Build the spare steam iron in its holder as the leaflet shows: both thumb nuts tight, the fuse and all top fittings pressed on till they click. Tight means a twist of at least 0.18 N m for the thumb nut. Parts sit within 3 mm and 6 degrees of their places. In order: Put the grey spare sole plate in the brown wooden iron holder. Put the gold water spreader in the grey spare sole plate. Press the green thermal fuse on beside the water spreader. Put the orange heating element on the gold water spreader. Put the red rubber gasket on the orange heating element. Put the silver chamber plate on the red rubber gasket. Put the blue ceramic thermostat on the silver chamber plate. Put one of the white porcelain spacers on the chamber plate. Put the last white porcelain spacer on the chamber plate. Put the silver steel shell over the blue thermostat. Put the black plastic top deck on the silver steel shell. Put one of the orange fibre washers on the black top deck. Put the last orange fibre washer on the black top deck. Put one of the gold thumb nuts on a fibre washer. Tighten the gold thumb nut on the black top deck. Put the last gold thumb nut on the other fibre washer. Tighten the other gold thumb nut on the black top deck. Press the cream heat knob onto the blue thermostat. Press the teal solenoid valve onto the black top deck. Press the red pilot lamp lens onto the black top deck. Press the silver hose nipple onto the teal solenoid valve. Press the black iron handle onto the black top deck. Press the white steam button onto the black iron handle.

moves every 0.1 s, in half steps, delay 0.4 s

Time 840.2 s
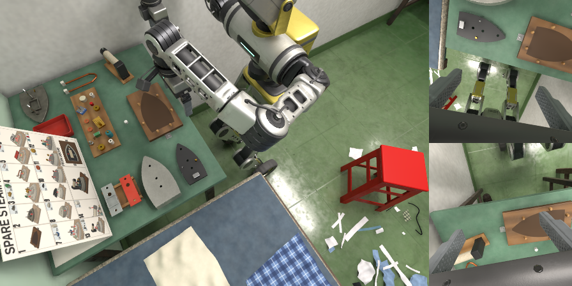C564 R446656433500600500556500417110e463601503 L469646355500600500444500583110e523616314

hold
B505500500
B516500500
B531500500
B545500500
B554500500
B556500500
B554500500
B547500500
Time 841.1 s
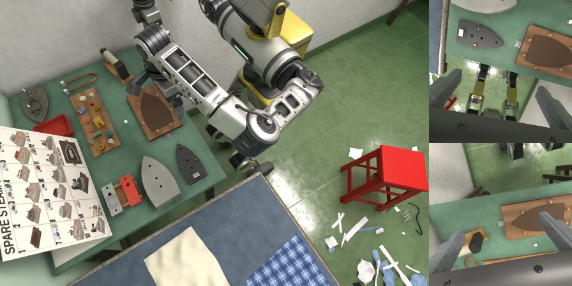C564 R439656428500600499556500417110e458601499 L462646350500600500444500583110e518616311

B535500500
B520500501
B506500503
B499500511
B498500525
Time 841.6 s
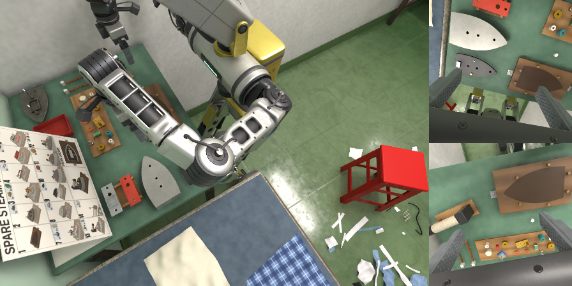C564 R414656411500600500556500417110e433601483 L437647334500600500444500583110e494616294

B500500540
R499500496 B501500553
R500500497 L503500497 B501500562
B500500568
B500500570
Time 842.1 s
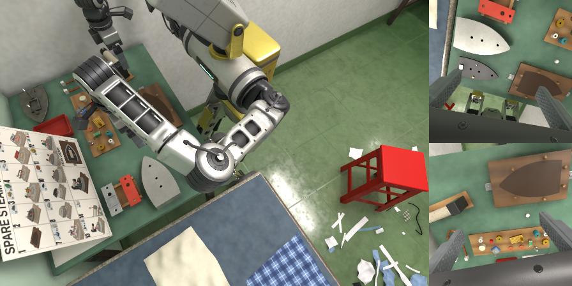C564 R412656407500600500559500419110e426601477 L438646330500600500441500581110e494616291

B500500569
B500500565
B500500557
B500500546
L497500500 B500500533
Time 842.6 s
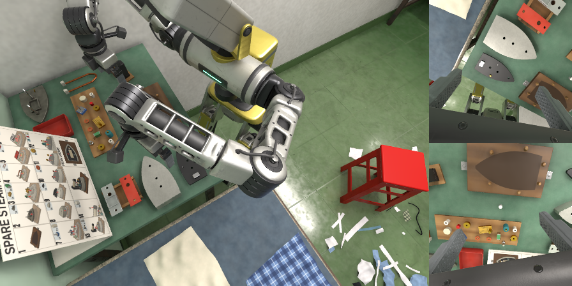C564 R413656379500600500578500437110e410601454 L459646312500600500422500562110e520616289

B500500519
R499500501 L499500501
L499500501
L499500501
hold
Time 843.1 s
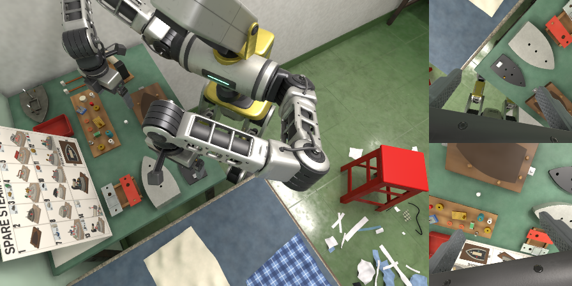C564 R418656362500600500588500452110e401601433 L475646304500600500412500548110e541616293

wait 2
R497500500500502500500
R493498501499504499500
R489498502497506500500
R484498507497510500500e504504516
R480498508496514498500e505504520
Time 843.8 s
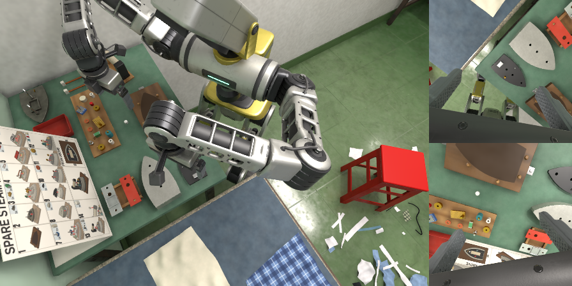C564 R418656362500600500588500453110e400601432 L475646304500600500412500547110e542616293

R476496506494516497500e502508523
R473496509494518497500e501512524
R469498510494522497500e500516530
R466498513493524496500e502520531
R463500516492524494500e502522531
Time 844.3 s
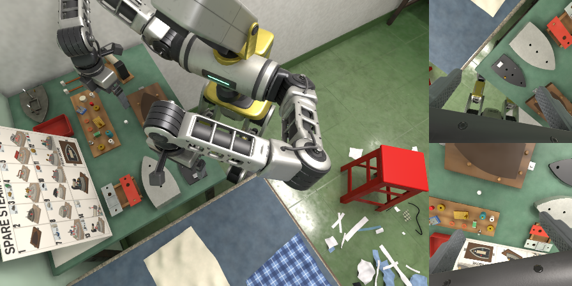C564 R415655363501600497584498446110e401602435 L475646304500600500412500547110e542616293

R463502516492526491500e500526533
R461506517492528491500e499530531
R461510517492528491500e499534531
R463512516492526488500e498536530
R464516514492526486500
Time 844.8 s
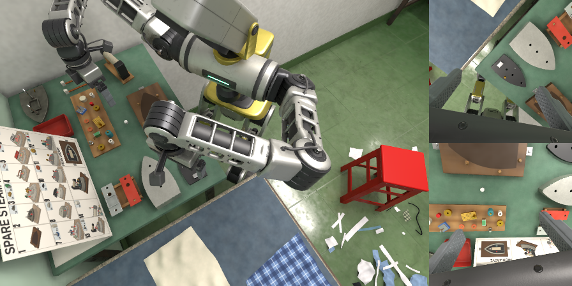C564 R407654366504599491573491432110e401608443 L475646304500600500412500547110e542616293

R467522512492526486500
R470526509493526484500e492546518
R473530506495524483500e488550511
R476532501495522483500e487552507
R482536495495520483500e487550501
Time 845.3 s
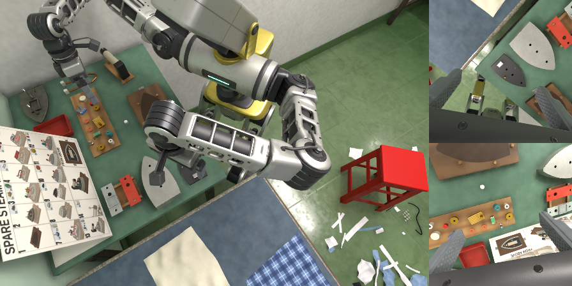C564 R395657370512597479549476416110e400618452 L475646304500600500412500547110e542616293

R485538490498518483500e486548497
R488538484501516483500e482546487
R492538480502514484500e479542478
R497538476503510486500e480536475
R498536472505508487500e480528472
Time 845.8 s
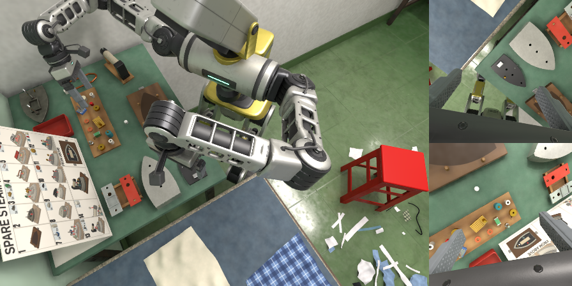C564 R388666371522593470524465409110e397631455 L475646304500600500412500547110e542616293

R501534469506508489500e478524468
R501530466507508493500
R500526467510506496500
R501524469511504498500e483504461 Le500502500
R500520470511504500500e484494463
